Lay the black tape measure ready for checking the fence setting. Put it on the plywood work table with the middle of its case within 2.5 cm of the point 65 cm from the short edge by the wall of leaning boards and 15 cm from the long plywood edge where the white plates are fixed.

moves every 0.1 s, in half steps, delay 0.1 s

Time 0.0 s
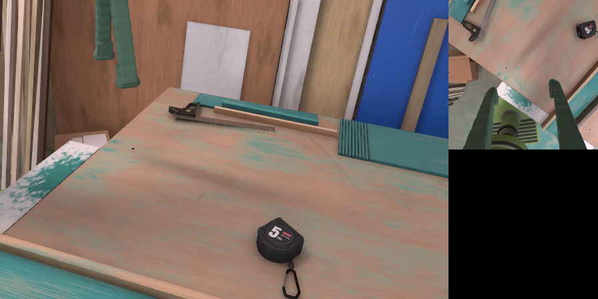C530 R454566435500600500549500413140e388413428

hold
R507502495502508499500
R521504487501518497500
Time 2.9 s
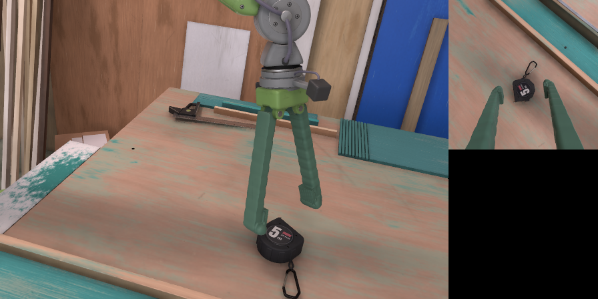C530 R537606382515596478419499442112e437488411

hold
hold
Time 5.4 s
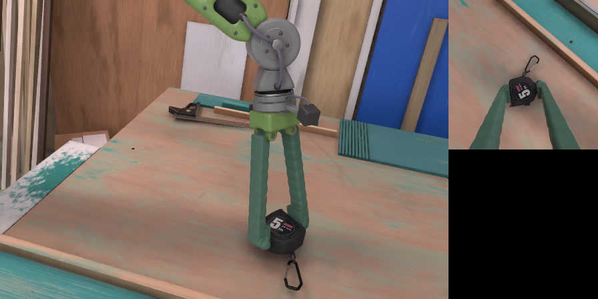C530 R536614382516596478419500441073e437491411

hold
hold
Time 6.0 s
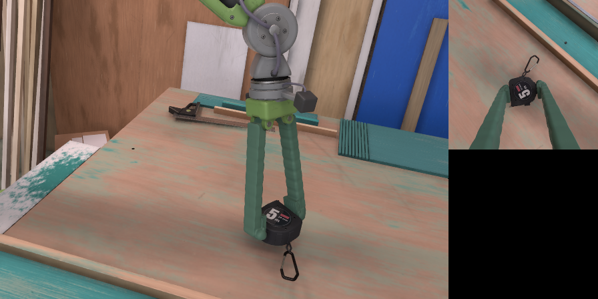C530 R533611383516596478419500441073e436484411

R417488520
R406490520501500502500
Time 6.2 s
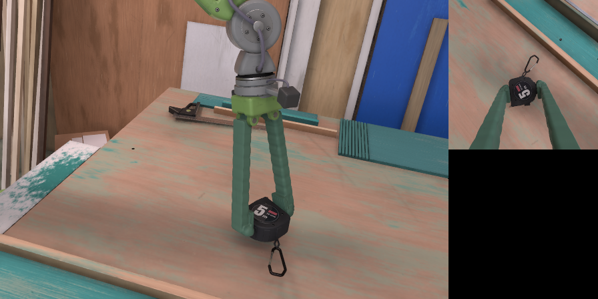C530 R527610385517596478419500441073e434475412

R400490521
R398492522
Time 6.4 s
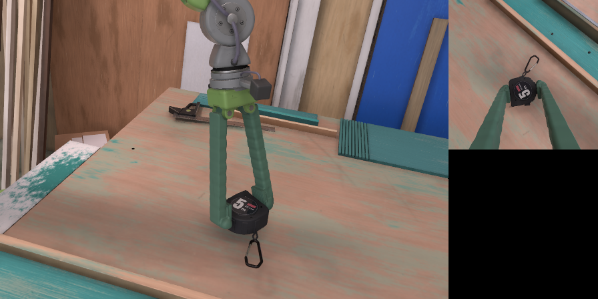C530 R517609387518596478419501441073e431465413

R399494523
R399498523
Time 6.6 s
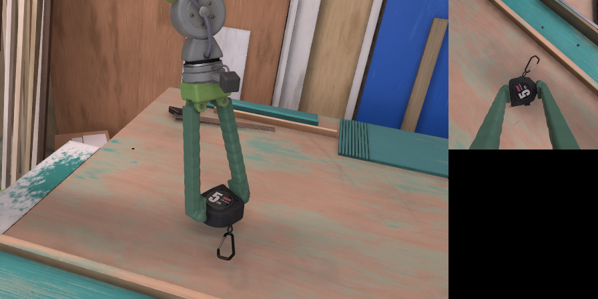C530 R506608390518596478419501441073e427456414

R401498523
R401500523
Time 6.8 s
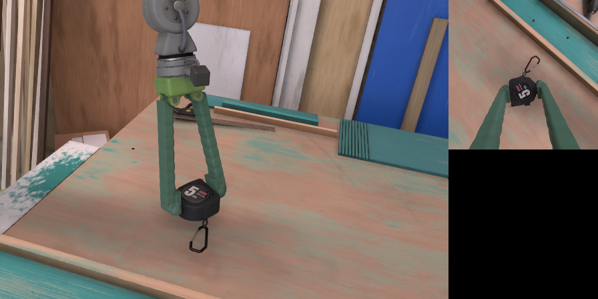C530 R495608392518596478419501441073e424450415

R400504521
R400510521
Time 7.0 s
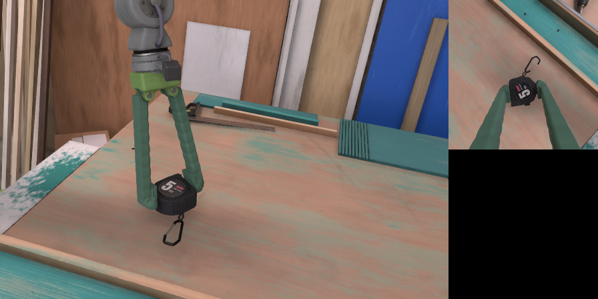C530 R484607395517596478419501441073e421445417

R405516521
R415526519
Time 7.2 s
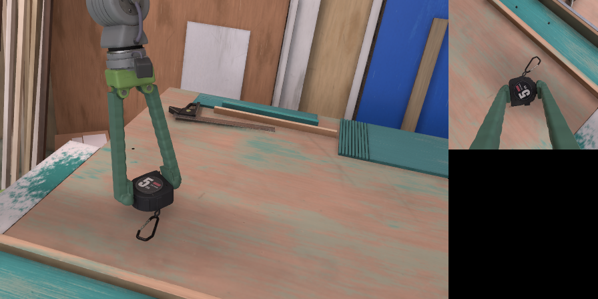C530 R473608397517596478419501441073e419441418

R431534516
R453542511
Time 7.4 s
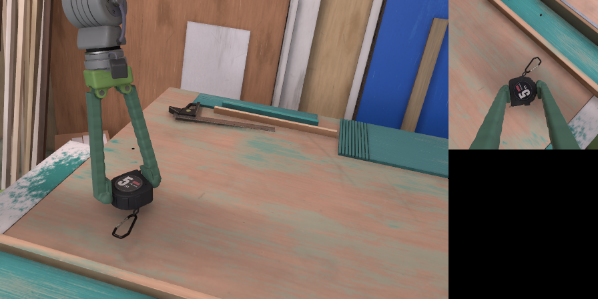C530 R464611400517596478419501441073e418440419

R474542505
R487534501
